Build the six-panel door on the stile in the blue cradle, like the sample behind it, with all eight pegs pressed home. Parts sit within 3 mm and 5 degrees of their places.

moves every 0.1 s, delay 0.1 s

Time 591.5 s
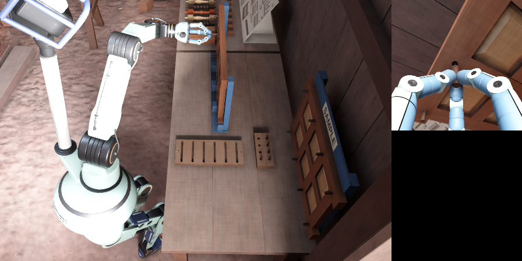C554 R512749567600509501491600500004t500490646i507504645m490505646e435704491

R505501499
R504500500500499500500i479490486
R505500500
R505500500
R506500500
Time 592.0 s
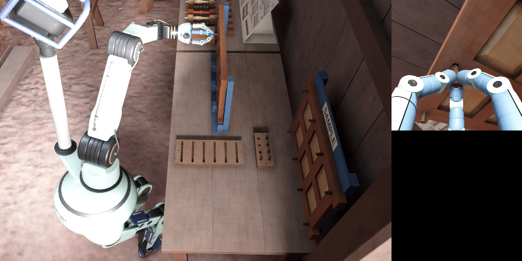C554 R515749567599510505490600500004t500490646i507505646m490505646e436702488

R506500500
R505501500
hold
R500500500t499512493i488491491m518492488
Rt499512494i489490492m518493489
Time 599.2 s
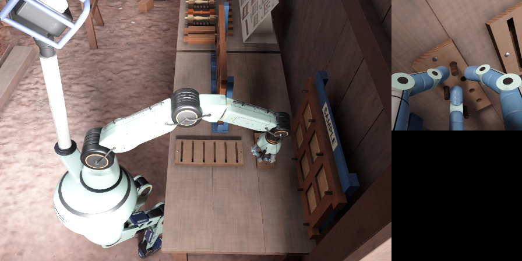C554 R569807444491599514451484586023t500481646i517510647m483509646e491718433

R500509500
hold
hold
Rt500504500i495497500m504498500
R500500500
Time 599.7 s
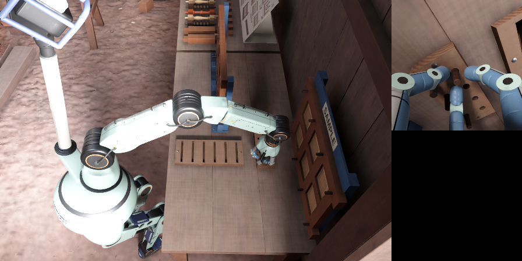C554 R569811444491599514451484586023t500481646i517510647m483509646e492719433

Rt500504500i495497500m504498500
Rt500504500i495497499m505498500
Rt500504501i495497500m504498500
Rt500504500i495497500m505498500
Rt500505500i496497500m505497500
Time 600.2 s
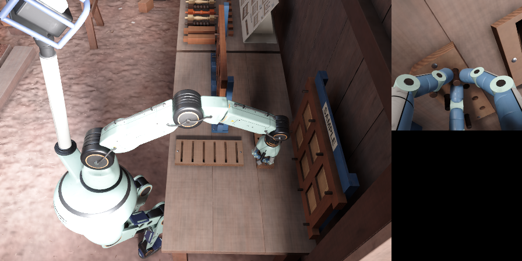C554 R569811444491599514451484586009t500487646i510506647m489507647e492719433

Rt500504498i495497497m506497497
Rt500511494i486492490m514491490
Rt500517489i478487483m522487483
Rt500519488i477487482m523487482
Rt500518489i478487483m522487483
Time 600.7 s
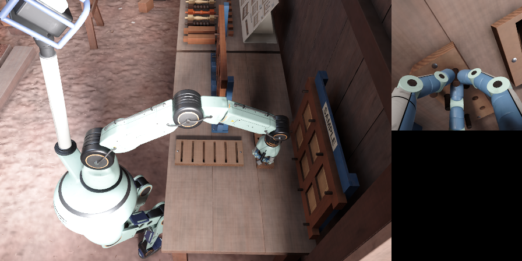C554 R569811444491599514451484586004t500489646i508505646m491505646e492719433

hold
Ri479487484
Rm521486484
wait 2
R500487500
R498473502499499499500
R488465508494498496500
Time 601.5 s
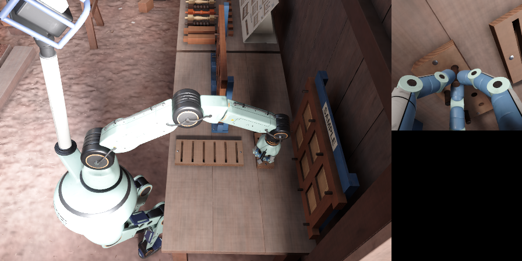C554 R569807444492599514451484586004t500489646i507505646m492506646e492719433

R478463514490496492500
R469467517488494490500
R464473518487493489500
R461478518487492489500
R460480518487491489500
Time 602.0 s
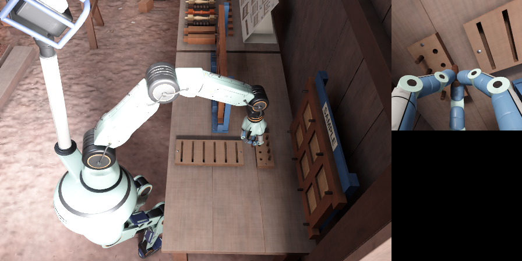C554 R555790452509599494442510581004t500489646i507505646m492506646e473696441

R458480518488490489500m521485484
R458481519489490489500
R460480520489490489500
R463480523489490488500
R466480526490490488500
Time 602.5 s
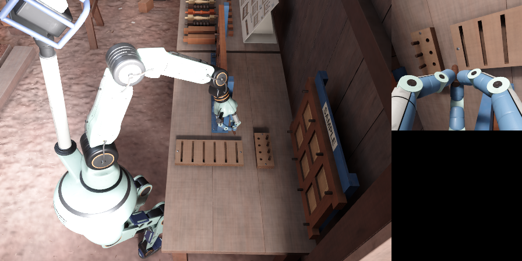C554 R533779461533591477434540564004t500489646i507505646m492505646e446680444

R469480529491491487500
R472480534492491487500
R474481539493490486500
R475482542493490486500
R476484543493490486500
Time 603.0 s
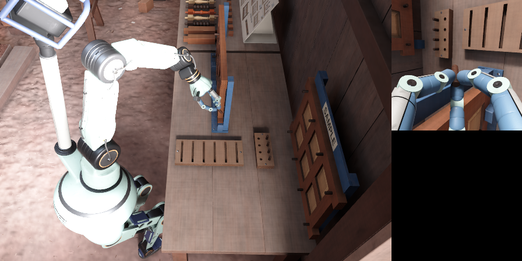C554 R518768480560575473438566543004t500489646i507505646m492505646e431675441

R480485543493490486500
R483486541493490486500
R486486539493491485500i480487484m520484483
R489487537493491485500
R492488535493491484500
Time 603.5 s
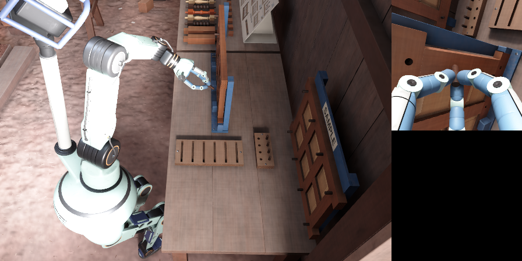C554 R508759502583552477453585523004t500489646i507505646m491505646e431676448

R494489534493491484500
R495490533494492484500
R496490533494492484500
R497491533494491484500
R499492533495491484500
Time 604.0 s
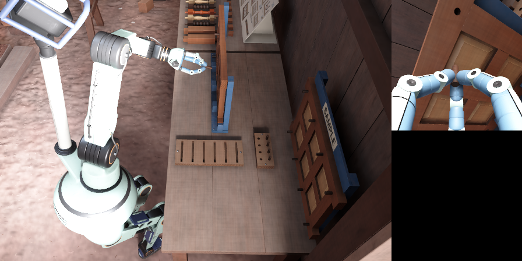C554 R506752521597522487478597506004t500489646i507504645m491505646e432681462

R505495529496492486500
R511497523497493489500
R515498512498496493500
R516499503i481487486m520485484
R510500500
